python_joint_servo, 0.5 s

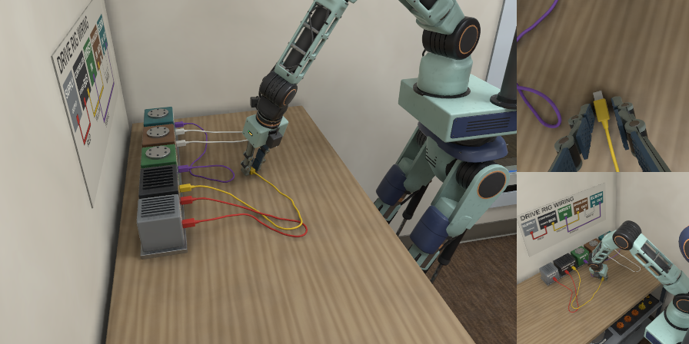R joints -22 48 -12 102 -32 29 104, 571 6 25, 20 -37 -91, -88 -47 0, 28. Torso joints 382. Base. Camera 736 1088 649, -14 -85 -51, -98 19 -3
arm.servo_j([-0.388, 0.829, -0.217, 1.773, -0.553, 0.511, 1.809])
arm.gripper.move(0.028)
torso.move(0.382)
base.move(0.000, 0.000, 0.000)

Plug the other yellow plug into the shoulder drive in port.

arm.servo_j([-0.392, 0.829, -0.218, 1.775, -0.553, 0.510, 1.812])
arm.gripper.move(0.000)
